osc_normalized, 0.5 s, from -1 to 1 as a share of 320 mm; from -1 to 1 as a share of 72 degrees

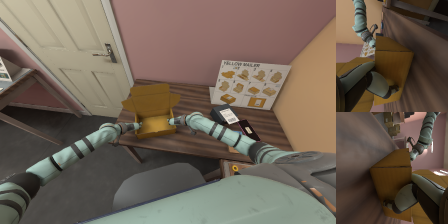R 445 -138 823, 61 3 -79, 9 99 11, 4, tips 12 24 103, 18 39 104, 2 41 105. L 464 79 827, 60 -12 -79, 6 99 -10, 4, tips 11 -31 103, 17 -47 104, 4 -49 104. Base. Head -14 52. Camera 85 -19 1454, 56 -15 -81, -24 -97 1

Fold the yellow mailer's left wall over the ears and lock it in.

[0.001, 0.001, -0.003, 0.000, 0.000, 0.000, 1.00, -0.003, -0.011, 0.004, 0.001, 0.003, 0.003, 0.000, 0.000, 0.000, -0.002, -0.001, 0.008, 0.000, 0.000, 0.000, 0.70, -0.003, 0.038, 0.010, 0.001, -0.028, 0.008, 0.000, -0.024, 0.004, 0.000, 0.000, 0.000, 0.000, 0.000]
